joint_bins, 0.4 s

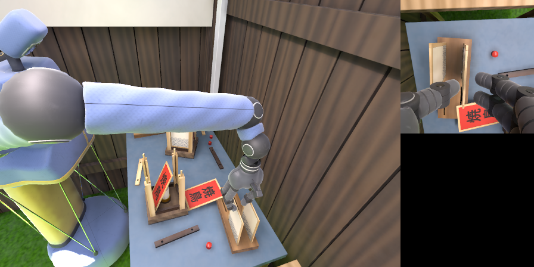R joints 125 29 -137 78 -71 35 -59, 904 -354 1013, -2 -1 -100, -98 -19 2, 20, tips 0 -22 177, 15 21 178, -15 21 178. Torso joints 591. Base. Camera 735 -776 1626, 4 80 -60, 100 -1 5

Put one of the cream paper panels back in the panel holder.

121 131 132 130 133 119 132 34 128 128 128 128 128 128 128 128 128 127 128 128 128
